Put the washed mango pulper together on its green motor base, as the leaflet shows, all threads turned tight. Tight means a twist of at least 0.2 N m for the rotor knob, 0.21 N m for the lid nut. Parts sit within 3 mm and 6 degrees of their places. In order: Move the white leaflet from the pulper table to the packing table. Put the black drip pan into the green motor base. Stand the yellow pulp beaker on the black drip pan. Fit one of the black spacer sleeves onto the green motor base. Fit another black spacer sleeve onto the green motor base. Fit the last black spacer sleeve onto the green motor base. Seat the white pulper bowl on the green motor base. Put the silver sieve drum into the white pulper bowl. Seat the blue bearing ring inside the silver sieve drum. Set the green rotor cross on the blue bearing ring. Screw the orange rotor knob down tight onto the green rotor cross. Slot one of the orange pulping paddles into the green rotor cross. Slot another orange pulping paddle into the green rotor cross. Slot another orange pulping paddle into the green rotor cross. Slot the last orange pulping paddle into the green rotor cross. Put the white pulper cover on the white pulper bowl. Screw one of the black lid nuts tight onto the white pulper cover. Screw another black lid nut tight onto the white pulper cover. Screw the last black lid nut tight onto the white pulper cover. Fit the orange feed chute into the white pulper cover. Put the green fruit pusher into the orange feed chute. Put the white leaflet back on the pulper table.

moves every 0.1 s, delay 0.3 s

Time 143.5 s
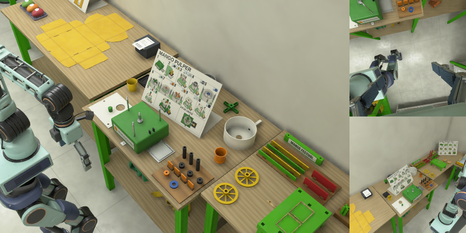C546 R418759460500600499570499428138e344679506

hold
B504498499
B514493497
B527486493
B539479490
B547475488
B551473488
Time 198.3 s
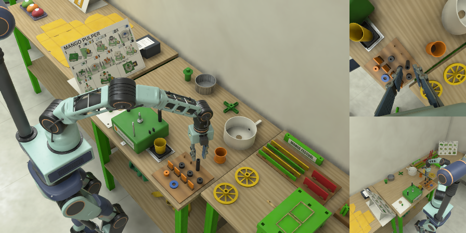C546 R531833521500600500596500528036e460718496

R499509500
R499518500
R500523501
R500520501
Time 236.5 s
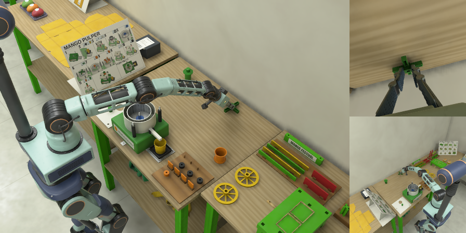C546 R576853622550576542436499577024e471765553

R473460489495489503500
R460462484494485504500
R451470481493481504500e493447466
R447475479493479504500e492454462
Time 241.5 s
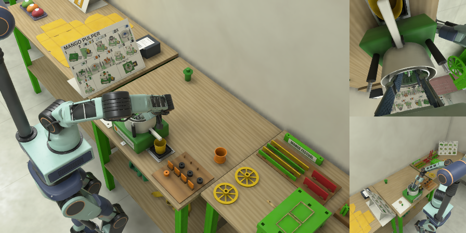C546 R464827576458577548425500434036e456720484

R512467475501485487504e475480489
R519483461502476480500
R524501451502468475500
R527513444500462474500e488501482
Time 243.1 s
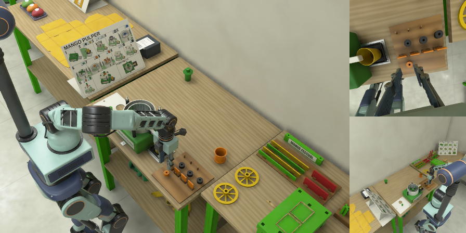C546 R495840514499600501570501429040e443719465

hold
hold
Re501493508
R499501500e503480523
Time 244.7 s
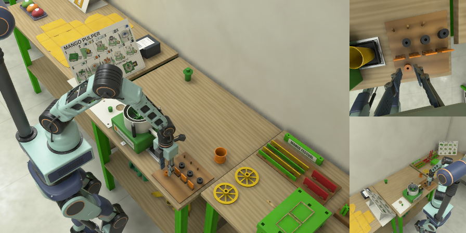C546 R495848513501600500572500430040e449705499

hold
hold
R500506500
R500513500
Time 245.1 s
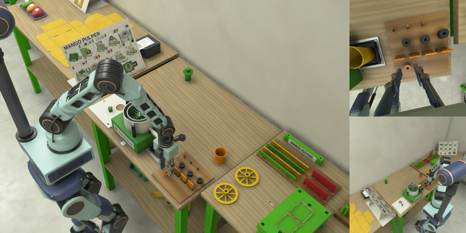C546 R495848513500600500572499430040e449704502

R500516500
R500514500
R500508500
hold
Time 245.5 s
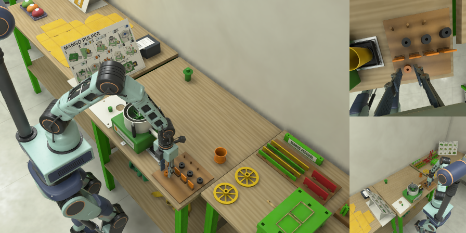C546 R495851513500600500572500430040e451706502

hold
R500500500500501500460
hold
hold
hold
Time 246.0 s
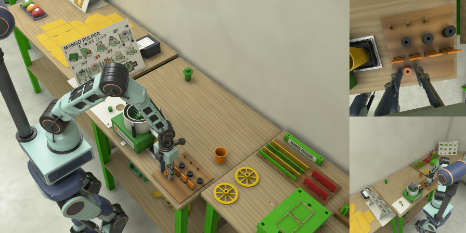C546 R495854513500600500572500430040e453708502

hold
hold
hold
hold
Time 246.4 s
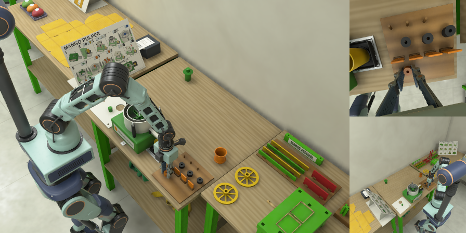C546 R495854513500600500571500430025e453708503

R500489501
R499478502500498500500
R496467508500490500500
R492461516500480501500
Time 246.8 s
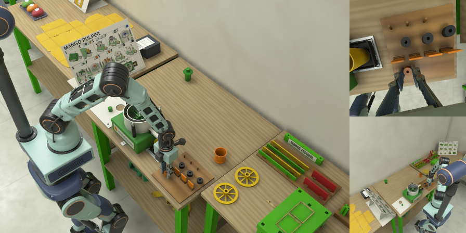C546 R495854513500600500571500430024e453708503

R486461528500467501500
R481465537501457501500
R479469542501451501500
R478471543501449501500
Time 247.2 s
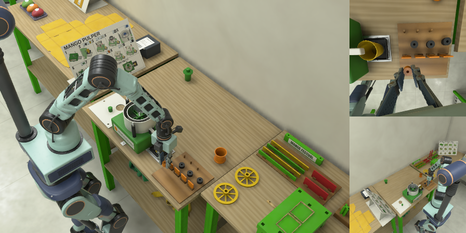C546 R493839518501600499584499446024e444700503

R478472545500448500500
R478472544501449500500
R477472544501448501500
R478472544501448502500
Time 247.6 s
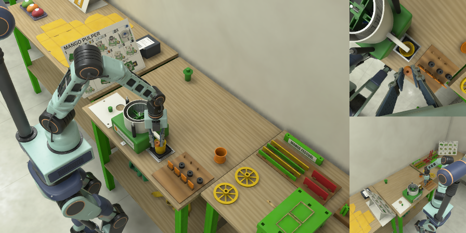C546 R483825536501600499599499517024e433692505

R478472545500448501500
R479473544501449501500e496498500
R479476542501451501500e503501497
R481482539501454501500
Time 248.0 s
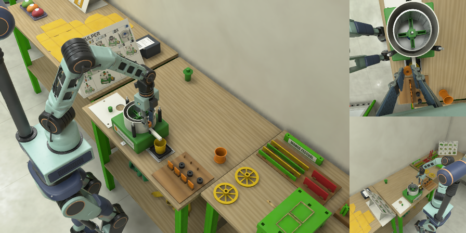C546 R473813556501600499557500582024e425687508

R484497533501462501500
R487512527501469501500
R492524517501480500500
R495530509500489500500
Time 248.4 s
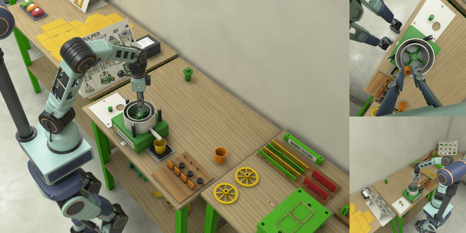C546 R464804573501600500490500600024e425687508

R498525503
R500517501
R500508500
hold
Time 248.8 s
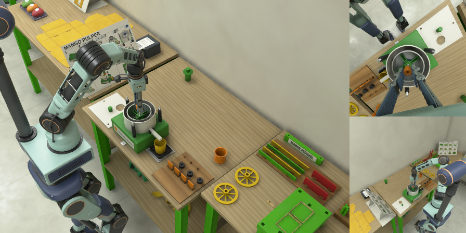C546 R460814579500600499464501593024e436693512

hold
hold
R500500499
hold
R500500499
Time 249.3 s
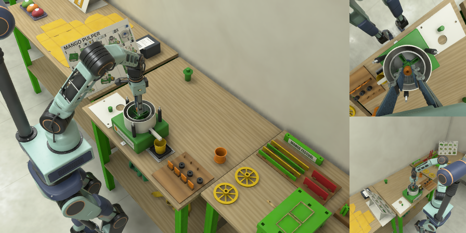C546 R461817580500600500465500593024e439694513

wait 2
R500503500501500499500
R500507500
R500508500
R501508501
R500508500
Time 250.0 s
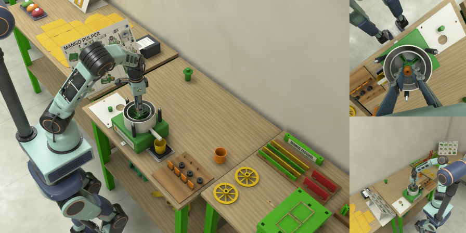C546 R461818579501600500465500594024e439694513

R500507500
hold
R500502499
hold
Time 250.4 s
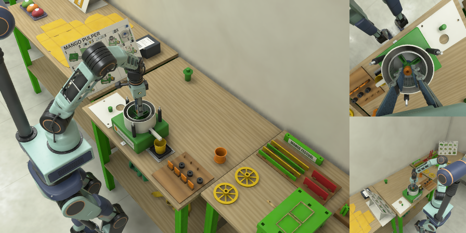C546 R461822579501600501465500594024e441696514

hold
R500502499500524500500
R500502499500549500500
R500502499501558500500
R500502499501559500500
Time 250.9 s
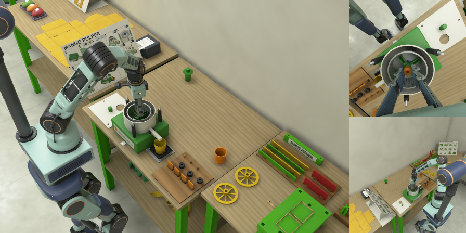C546 R461822580501600501465500594024e441696515

R500502499501560500500
R500502499500560500500
R500502499501560500500
R500502499501560500500e490496511
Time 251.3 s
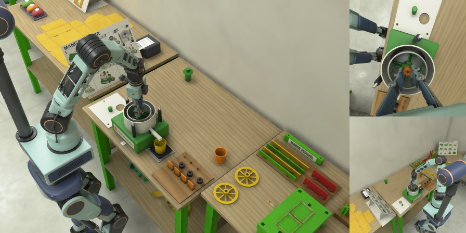C546 R461822580501600501541499591024e434691521

R501502499500560500500
R501502499500560500500
R501502499500560500500
R501502499501559500500
